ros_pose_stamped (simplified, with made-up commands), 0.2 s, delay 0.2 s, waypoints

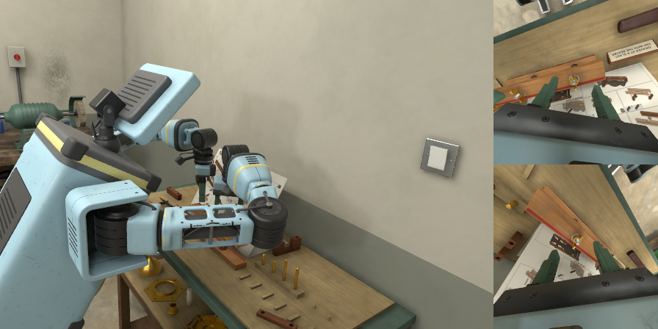R 491 -78 959, 6 21 -98, -84 54 6, 62. L 487 80 958, -1 -1 -100, 50 86 -1, 62. Base. Camera -177 -1003 1487, 59 75 -30, 79 -60 7
right_pose: {position: {x: 0.4914, y: -0.0779, z: 0.9594}, orientation: {x: -0.475, y: 0.873, z: 0.078, w: 0.079}}
right_gripper: {position: 0.0619}
left_pose: {position: {x: 0.4872, y: 0.0798, z: 0.9585}, orientation: {x: -0.261, y: -0.965, z: 0.006, w: 0.006}}
left_gripper: {position: 0.0618}
base: {forward: 0.0000, left: 0.0000, turn_left: 0.000}

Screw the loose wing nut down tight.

right_pose: {position: {x: 0.4894, y: -0.1201, z: 0.9490}, orientation: {x: -0.594, y: 0.792, z: 0.096, w: 0.100}}
left_pose: {position: {x: 0.4921, y: 0.0738, z: 0.9495}, orientation: {x: -0.271, y: -0.963, z: 0.007, w: 0.002}}
base: {forward: 0.0000, left: 0.0003, turn_left: 0.000}
